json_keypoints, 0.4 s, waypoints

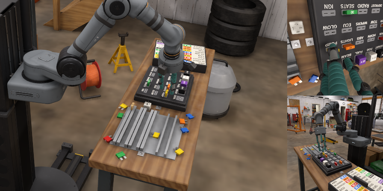R 584 82 87, 7 32 -95, -51 82 24, 44. Base. Camera 499 -1274 927, -1 83 -55, 99 8 11
{"arm": {"points": [575.2, 44.1, 201.0, 600.4, 55.8, 80.0, 567.6, 108.3, 95.0]}, "base": [0.0, 0.0, 0.000]}

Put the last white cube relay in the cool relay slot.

{"arm": {"points": [541.6, 4.6, 186.1, 548.5, 33.5, 65.6, 556.4, 88.9, 96.2]}, "base": [0.0, 0.1, 0.000]}
